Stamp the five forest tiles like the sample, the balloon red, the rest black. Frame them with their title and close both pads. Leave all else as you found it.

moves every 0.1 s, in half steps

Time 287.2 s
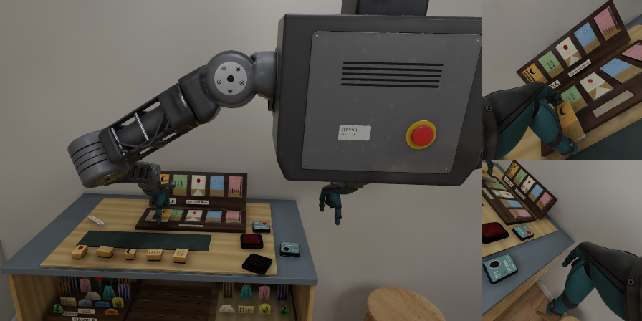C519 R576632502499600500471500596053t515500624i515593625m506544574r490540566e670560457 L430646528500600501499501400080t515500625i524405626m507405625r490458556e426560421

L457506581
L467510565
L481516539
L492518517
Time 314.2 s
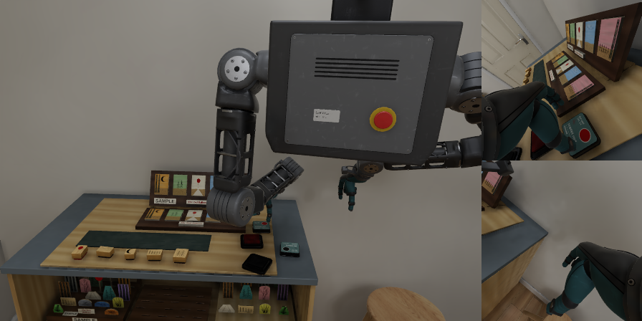C519 R597632527499600500491500600053t515500624i515593625m506544574r490540566e680560464 L519649523499600501600501500073t515497624i524409626m506409625r490460566e496597445

L528502500t500501500
L514500500
L504500499
hold
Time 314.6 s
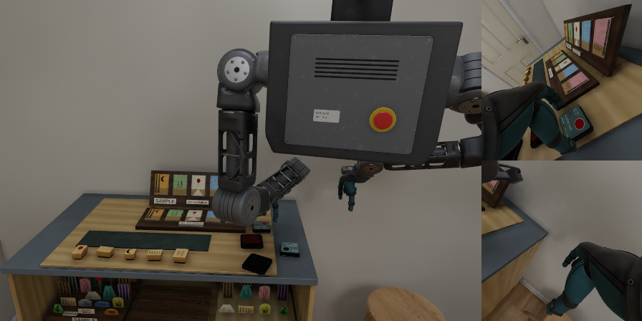C519 R597632527499600500491500600053t515500624i515593625m506544574r490540566e680560464 L523649523500600501600500500074t515498624i524409626m506409625r490460566e498598446

hold
hold
L497506507500498500500
L496516513
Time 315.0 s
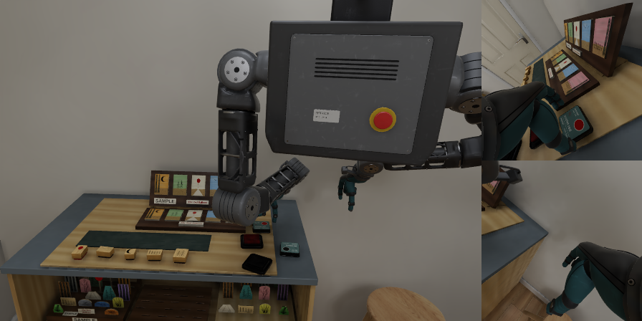C519 R597632527499600500491500600053t515500624i515593625m506544574r490540566e680560464 L522650524500600501600500501074t515498624i524409626m506409625r490460566e499598447

L498526514
L499532508
L498530502
L500522502
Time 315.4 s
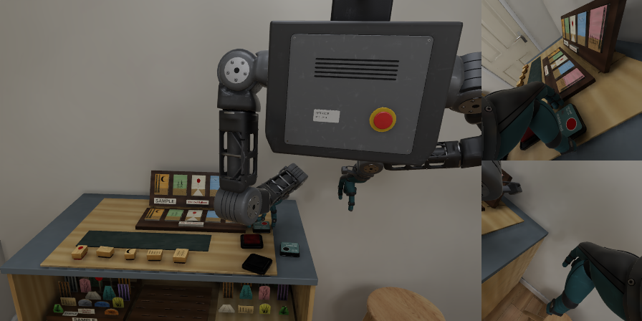C519 R597632527499600500491500600053t515500624i515593625m506544574r490540566e680560464 L522656525500600501600500501074t515498624i524409626m506409625r490460566e499598448

hold
L500504500
hold
hold
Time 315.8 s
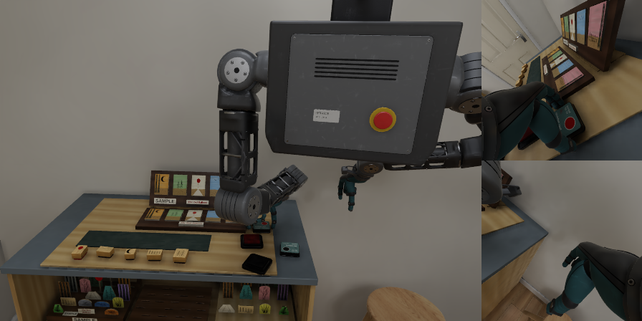C519 R597632527499600500491500600053t515500624i515593625m506544574r490540566e680560464 L522657525500600501600500501074t515498624i524409626m506409625r490460566e500598448

Lt500495500i500504500m500505500
hold
Li500504500m500505500
Lt500496500i500504500m500505500
Lt500496500i500504500m500505500
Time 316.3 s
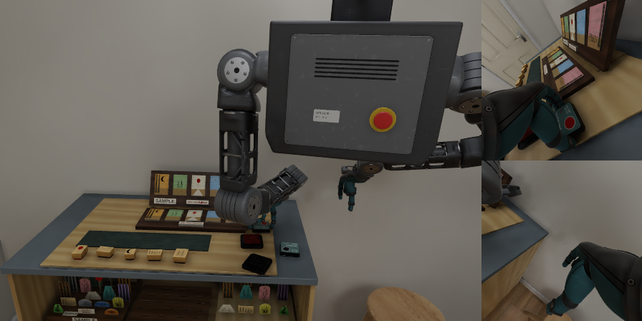C519 R597632527499600500491500600053t515500624i515593625m506544574r490540566e680560464 L522657525500600501600500501064t515493624i523414626m506415625r490460566e500598448

Lt500501500i500504500m501500500
Lt500499500i500500499m500501500
Lt500492500i500502500m500503499r500500499
Lt501484499i500505500m500507499r500500497
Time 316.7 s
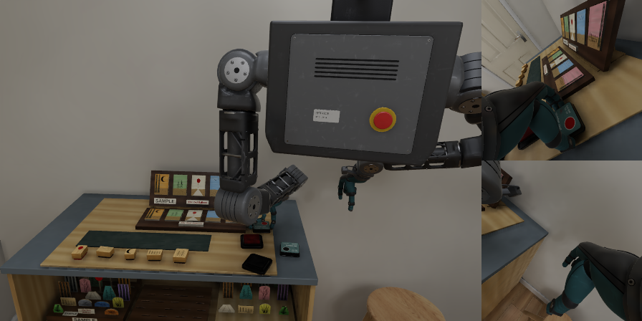C519 R597632527499600500491500600053t515500624i515593625m506544574r490540566e680560464 L522657525500600501600500501062t515492624i524415625m506415625r490460566e500598448

Lt501481499i499508500m500509499
Lr500500497
Lt501482498i499510499m499511498r500500497
L500498500
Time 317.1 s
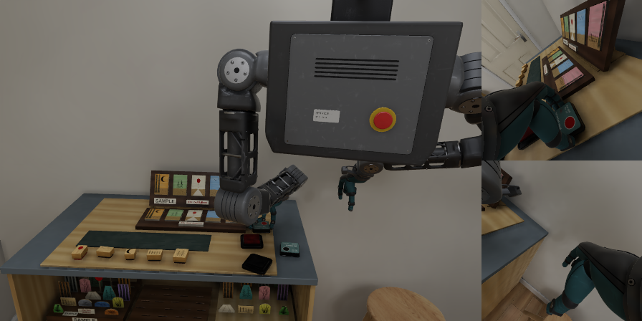C519 R597632527499600500491500600053t515500624i515593625m506544574r490540566e680560464 L522657525500600501600500501060t515491624i523416625m506416625r490459562e500598448

L500488500t500482498r500500497
L500478498r500500497
L497462490
L491452479i500508500m500509499r500499497
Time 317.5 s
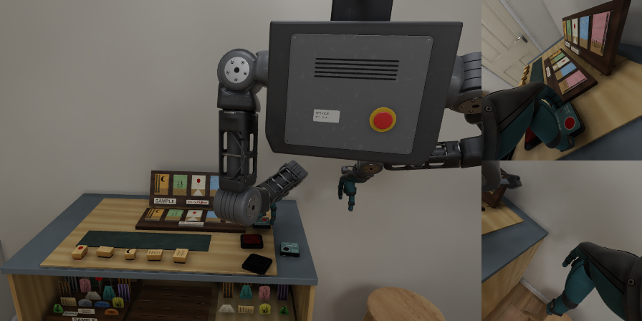C519 R597632527499600500491500600053t515500624i515593625m506544574r490540566e680560464 L522651524500600501600500501060t515492624i523416625m506416625r490459559e499598447

L479458454e470492462
L470474432498498500500e459486443
L466492418r500499499
L468502420
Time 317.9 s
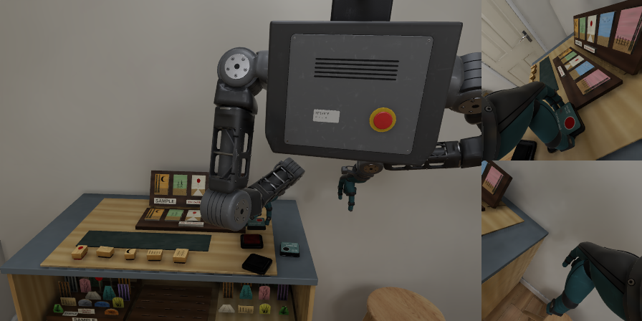C519 R597632527499600500491500600053t515500624i515593625m506544574r490540566e680560464 L516646510500600500600500502061t515491624i524416625m506416625r490458556e492595436

L472506431
L476506447500500500500
L485504466
L491502479
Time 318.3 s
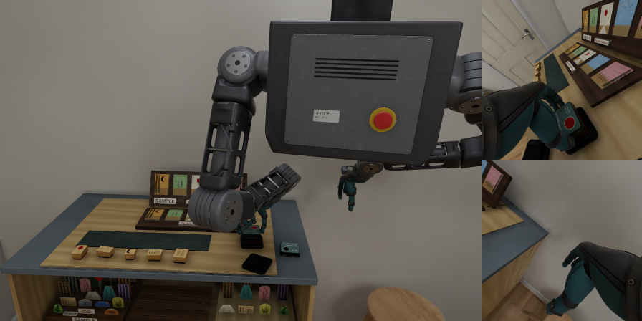C519 R597632527499600500491500600053t515500624i515593625m506544574r490540566e680560464 L511647500500600500600500501061t515491624i524416625m506416625r490458556e487590425

L497502490
L497502496
hold
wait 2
L505506507
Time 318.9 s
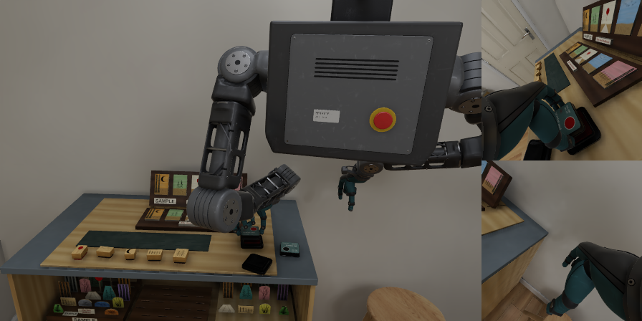C519 R597632527499600500491500600053t515500624i515593625m506544574r490540566e680560464 L511648500500600500600500502061t515491624i524416625m506416625r490458556e486589424

L510514515
L510518513502500500500e504508516
L505516507
L500510502
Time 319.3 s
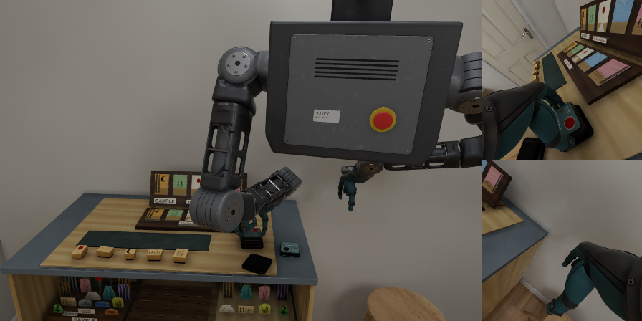C519 R597632527499600500491500600053t515500624i515593625m506544574r490540566e680560464 L512651502500600501600500501061t515491624i524416625m506416625r490458556e487591427

L500504502
hold
L500502500
hold
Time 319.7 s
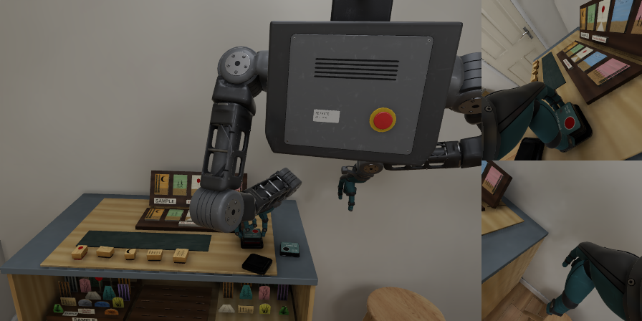C519 R597632527499600500491500600053t515500624i515593625m506544574r490540566e680560464 L512652502500600501600500502061t515491624i524416625m506416625r490458556e487591427

hold
hold
L500504500
L500508500
